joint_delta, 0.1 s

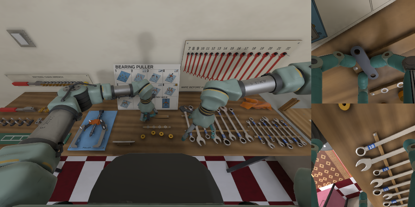R joints 111 44 -121 132 -112 81 -64, 382 -199 101, 0 0 -100, 57 -82 0, 142, tips 0 -82 146, 70 41 147, -71 41 147. L joints 81 18 -95 87 -128 97 -48, 531 54 8, 0 -1 -100, 2 -100 1, 28, tips 0 22 133, 19 -11 133, -18 -11 133. Torso joints 330. Base. Head 0 46. Camera 122 -1 567, 69 0 -73, 0 -100 0

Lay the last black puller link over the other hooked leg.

Rt500500500i500500500m500500500 L499501500502499500501496t500500499i497502498m502502498 B500500500
